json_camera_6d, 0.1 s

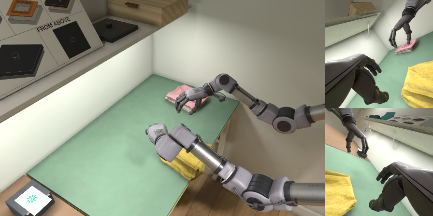R 110 16 1245, -42 78 47, -88 -21 -43, 55, tips 15 12 125, 24 82 125, 5 82 125, -14 83 122, -36 83 109. L -9 135 1090, -11 47 88, 21 87 -44, 55, tips 15 -12 124, 24 -82 125, 5 -82 125, -14 -82 122, -36 -83 110. Base. Camera 938, 1 -79 -61
{"right": {"position": [0.110, 0.016, 1.245], "rotation": [0.236, 0.596, -0.767, -0.878, -0.208, -0.431], "gripper": 0.055, "thumb": [0.015, 0.012, 0.125], "index": [0.024, 0.082, 0.125], "middle": [0.005, 0.082, 0.125], "ring": [-0.014, 0.083, 0.122], "little": [-0.036, 0.083, 0.109]}, "left": {"position": [-0.009, 0.135, 1.090], "rotation": [0.972, -0.138, 0.192, 0.211, 0.873, -0.439], "gripper": 0.055, "thumb": [0.015, -0.012, 0.124], "index": [0.024, -0.082, 0.125], "middle": [0.005, -0.082, 0.125], "ring": [-0.014, -0.082, 0.122], "little": [-0.036, -0.083, 0.110]}, "base": [0.000, 0.000, 0.000]}

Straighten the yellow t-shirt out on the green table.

{"right": {"position": [0.119, 0.020, 1.242], "rotation": [0.236, 0.595, -0.768, -0.875, -0.214, -0.435], "gripper": 0.055, "thumb": [0.015, 0.012, 0.125], "index": [0.023, 0.082, 0.125], "middle": [0.005, 0.082, 0.125], "ring": [-0.014, 0.083, 0.122], "little": [-0.036, 0.082, 0.109]}, "left": {"position": [-0.001, 0.140, 1.085], "rotation": [0.972, -0.138, 0.192, 0.210, 0.877, -0.432], "gripper": 0.055, "thumb": [0.015, -0.012, 0.124], "index": [0.023, -0.082, 0.125], "middle": [0.005, -0.082, 0.125], "ring": [-0.014, -0.082, 0.122], "little": [-0.036, -0.082, 0.109]}, "base": [0.000, 0.000, 0.000]}
